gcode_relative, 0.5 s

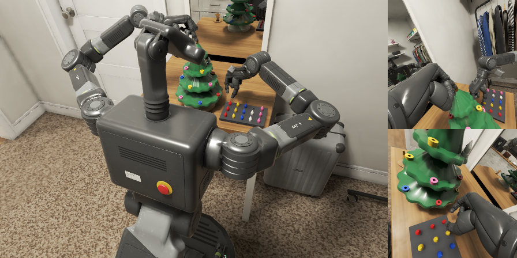R 529 -48 880, -14 11 -98, 64 77 0, 14, tips 15 26 124, 16 67 126, 6 44 74, -10 41 66, -22 39 59. L 509 99 1118, 10 -58 -81, -69 55 -48, 0, tips 21 -44 80, 17 -50 125, 6 -44 74, -10 -40 66, -22 -39 60. Base. Camera -377 -325 1596, 63 33 -70, 40 -91 -7

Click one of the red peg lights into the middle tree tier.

T1 G91 G1 X-1.5 Y-2.2 Z-20.5 A0.1 B0.1 C0.1 S14.2
T2 M100 (index) -0.2 -1.1 1.4
